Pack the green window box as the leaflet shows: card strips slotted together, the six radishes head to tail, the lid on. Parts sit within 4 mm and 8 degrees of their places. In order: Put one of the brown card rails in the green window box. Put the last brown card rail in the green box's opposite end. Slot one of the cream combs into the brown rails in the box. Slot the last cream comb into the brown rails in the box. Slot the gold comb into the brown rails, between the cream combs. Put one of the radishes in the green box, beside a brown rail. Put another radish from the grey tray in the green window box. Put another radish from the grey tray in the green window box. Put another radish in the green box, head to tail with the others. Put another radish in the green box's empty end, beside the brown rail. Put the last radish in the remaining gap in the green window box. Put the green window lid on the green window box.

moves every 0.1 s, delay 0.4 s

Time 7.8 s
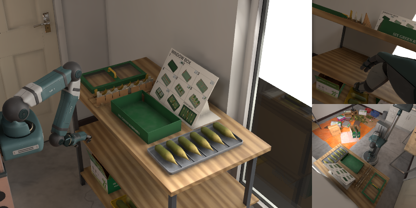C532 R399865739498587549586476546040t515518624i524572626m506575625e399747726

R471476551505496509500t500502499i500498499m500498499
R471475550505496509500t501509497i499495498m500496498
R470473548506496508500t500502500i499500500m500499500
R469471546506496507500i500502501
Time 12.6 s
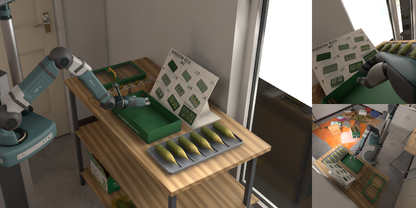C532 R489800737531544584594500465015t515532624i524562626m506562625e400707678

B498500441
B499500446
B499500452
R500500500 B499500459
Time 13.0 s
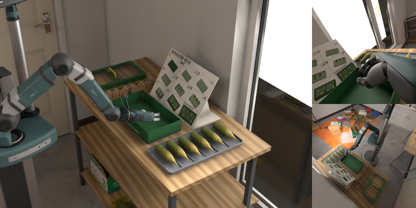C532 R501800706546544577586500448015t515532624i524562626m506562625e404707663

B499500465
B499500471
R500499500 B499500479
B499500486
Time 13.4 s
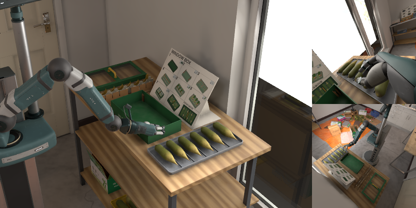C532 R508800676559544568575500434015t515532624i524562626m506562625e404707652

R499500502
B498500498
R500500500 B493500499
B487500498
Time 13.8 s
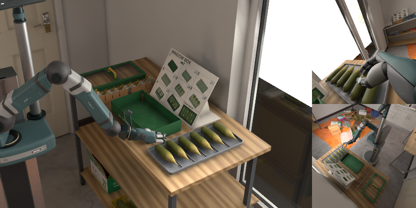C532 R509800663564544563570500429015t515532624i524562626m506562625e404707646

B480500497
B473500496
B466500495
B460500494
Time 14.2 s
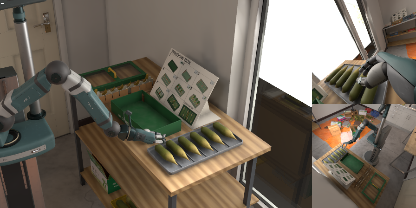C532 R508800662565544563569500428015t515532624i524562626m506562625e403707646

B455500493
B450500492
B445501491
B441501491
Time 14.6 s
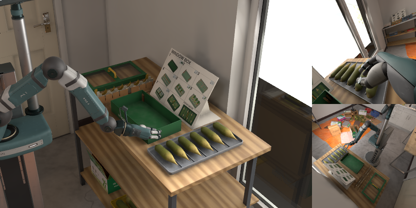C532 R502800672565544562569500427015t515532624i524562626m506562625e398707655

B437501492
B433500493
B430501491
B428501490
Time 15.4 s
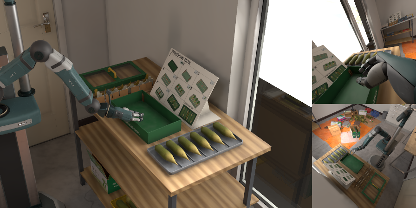C532 R482800706568544559565500424015t515532624i524562626m506562625e376707695

B425501491
B427501491
B429501491
B432500491
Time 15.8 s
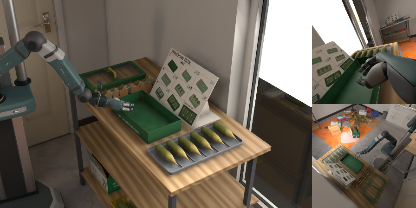C532 R468800732570544556562500422015t515532624i524562626m506562625e363707722

B434500492
B438500491
B442501491
B447501492
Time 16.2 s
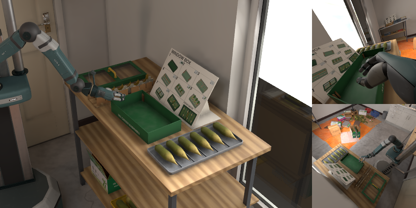C532 R457800753572544554560500420015t515532624i524562626m506562625e351707748

B452500494
B457500496
B463500495
B469500495
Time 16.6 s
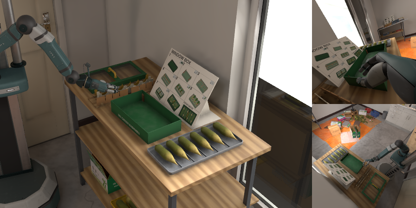C532 R446800775573544552558500419015t515532624i524562626m506562625e341707771

B475500496
B481500497
B488500498
hold
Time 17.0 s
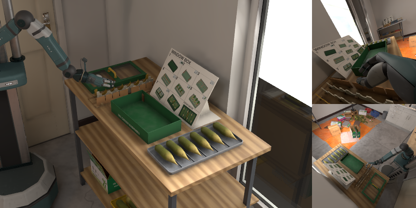C532 R440800789574544551557500418015t515532624i524562626m506562625e334707788

hold
hold
hold
hold
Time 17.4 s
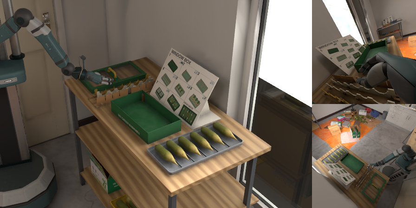C532 R438800795574544551556500417015t515532624i524562626m506562625e331707795

R504507495501501498500
R509516489502502497500
R514523485503503496500
R515524484503503495500
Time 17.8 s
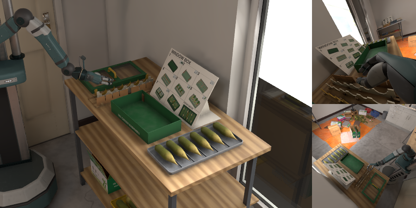C532 R438800794574544551556500417015t515532624i524562626m506562625e331707795

R510518488502503496500
R505510493
hold
R500502498
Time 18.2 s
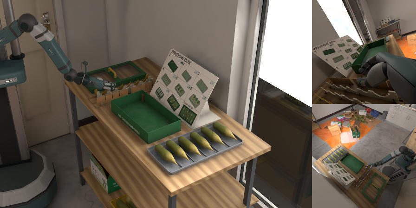C532 R442807790578539549554500416015t515532624i524562626m506562625e336714794

hold
hold
R500499500501500499500
hold
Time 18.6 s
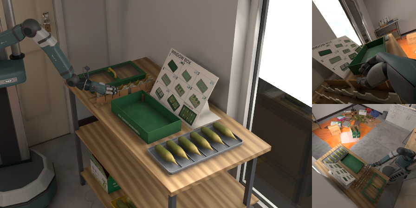C532 R445810788580536549552500415015t515532624i524562626m506562625e340720792

R500500500500500500500
hold
R500504500
R499509501501500499500
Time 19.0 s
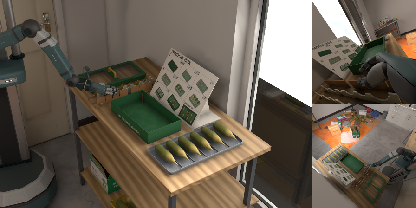C532 R445811787580535549552500414015t515532624i524562626m506562625e340721792

R499512501
R500512500
R500511500
R500511500
hold
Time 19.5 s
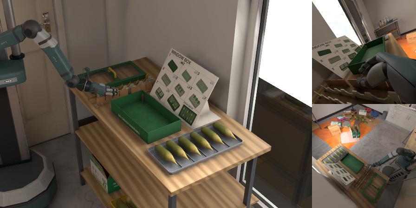C532 R445812787580535549552500415015t515532624i524562626m506562625e341722792

hold
R499500499
hold
hold
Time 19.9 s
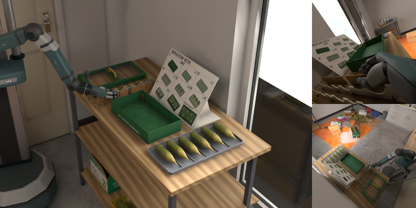C532 R445817788580534549552500414015t515532624i524562626m506562625e343726792

hold
Rt500506500i498496500m499496501
hold
Rt500507499i498495499m499496499
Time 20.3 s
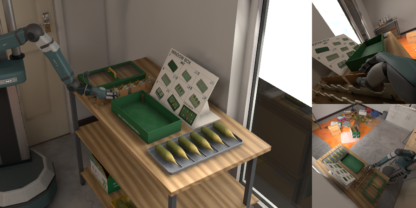C532 R445818787580534549552500414015t515532624i524562626m506562625e343727792

Rt501507499i499494498m499494498
Ri499494498m499494498
Rt501504499i500495499
Rt501507498i500495499m500495498
Rt501509497i500495498m500494498
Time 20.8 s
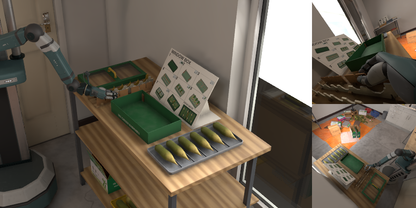C532 R445818787580534549552500414007t515537624i522559626m505559626e343727792

Rt501512496i499493497m500494497
Rm501493496
Rt501513495
Ri499493497
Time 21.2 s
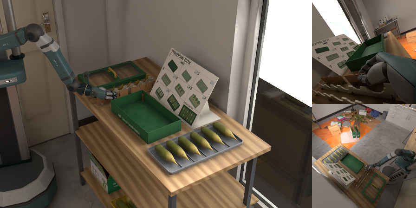C532 R445818787580534549552500414000t516540624i522554625m504554625e343727792

R500499500
R500495500496499498500
R500490500493498497500
R499483500495499497500
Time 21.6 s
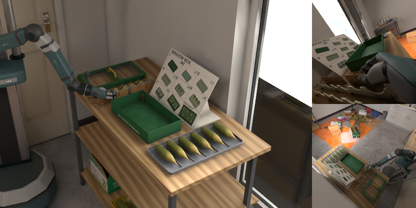C532 R445818787580534549552500414000t516540624i521554624m505554624e343727792

R499478500
R500480500
R500486501
R500493501
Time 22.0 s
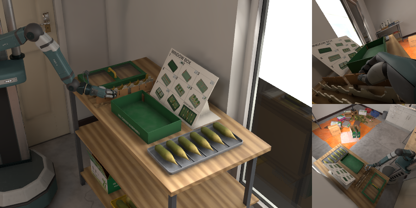C532 R445815787580535548553494415000t516541624i521554624m505553624e342726792

hold
R500500500
hold
R500498499
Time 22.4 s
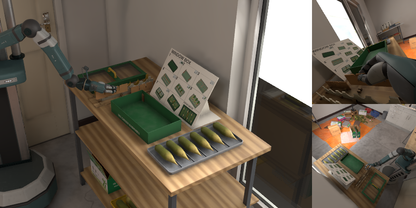C532 R445808788581535548553493416000t516541624i521554624m505553624e340721792

R498487493500501500500
R494475484500503500500
R488471467501506501500
R483474453501508501500
R481476445502510500500
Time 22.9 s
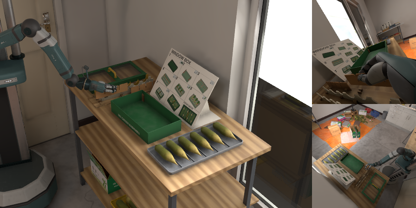C532 R445807787581535548553493415000t516541624i521554624m505553624e340720792

R481478444502510500500
R480485442502511501500
R479492440502511501500
R480499439502511500500
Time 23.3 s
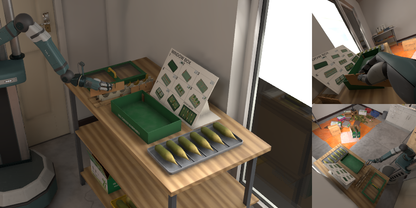C532 R440796772585535540545494411000t516541624i521554624m505553624e333711788

R480502441501511500500
R482503448501509500500
R485502458501508500500
R491501475
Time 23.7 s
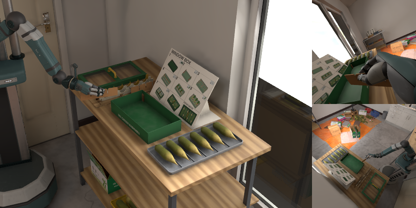C532 R432791750589534529532497405000t516541624i521554624m505553624e326706780

hold
hold
hold
B502500503
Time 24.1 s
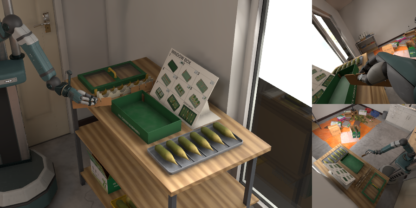C532 R426791729592534518519499402000t516541624i521554624m505553624e323707772

B509500514
B518500530
R501501499 B527501546
R501501500 B535502558
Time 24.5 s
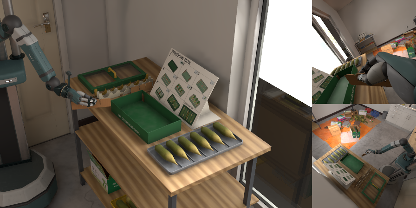C532 R425791726593534517518499402000t516541624i521554624m505553624e323707771

B541502567
R501501501 B544503571
B545503574
B544503572
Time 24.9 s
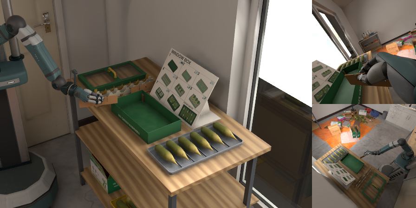C532 R436791735591534526528499404000t516541624i521554624m505553624e329707769

B541503565
B535502556
R499499500 B528501544
R499499499 B519501530
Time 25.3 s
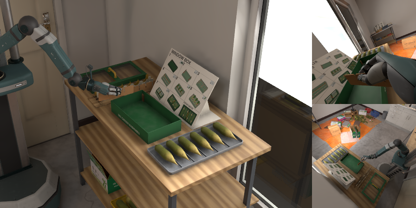C532 R457792757583534544548499412000t516541624i521554624m505553624e345707768

B509501516
R499499499
hold
hold
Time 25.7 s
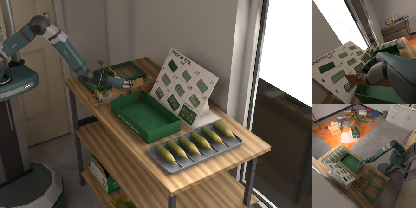C532 R469792775575534557560499420000t516541624i521554624m505553624e357707769

hold
hold
hold
R499510494503502499500 B500500500
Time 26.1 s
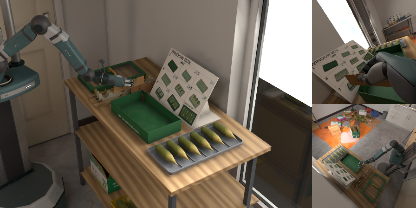C532 R470791777574534558562499421000t516541624i521554624m505553624e359707769

R499518490506503498500
R499517491505503498500
R499509495503502499500
R499504497
R500502498
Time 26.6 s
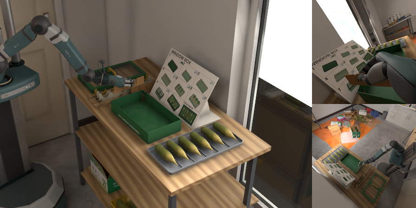C532 R470793776575533557561500421000t516541624i521554624m505553624e360708769

hold
hold
hold
hold
